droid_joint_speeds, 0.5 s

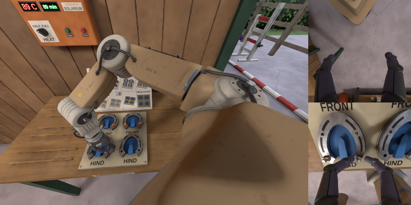R joints 100 3 -129 90 -52 9 -36, 384 -122 58, 0 0 -100, -84 -54 1, 24, tips 0 -21 146, 0 20 147. L joints 101 50 -117 124 -70 -6 111, 307 314 96, 0 0 -100, -63 77 0, 126, tips 0 74 147, 0 -73 147. Torso joints 538. Base. Head -56 44. Camera 65 -67 611, 40 -60 -70, -83 -56 0

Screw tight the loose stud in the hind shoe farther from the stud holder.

[-0.04, 0.03, 0.06, -0.01, -0.06, -0.04, -2.11, 0.81, 0.000, 0.000, 0.000, 0.000, 0.000, 0.000, 0.00, 0.00, 0.00, 0.00, 0.00, 0.00, 0.00, 0.00, 0.000, 0.000, 0.000, 0.000, 0.000, 0.000, 0.001, 0.000, 0.000, 0.000, 0.00, 0.00]
